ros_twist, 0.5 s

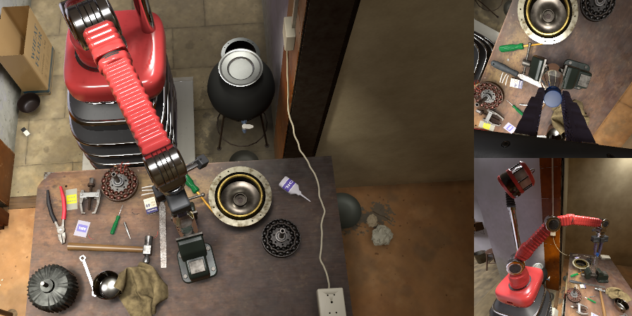R 640 274 767, 1 -1 -100, 94 34 1, 30. Camera 1073 425 2101, -39 0 -92, 6 100 -2

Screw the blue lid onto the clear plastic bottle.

twist: {linear: {x: 0.001, y: 0.000, z: -0.003}, angular: {x: 0.02, y: 0.01, z: -1.25}}
gripper: {position: 0.000}
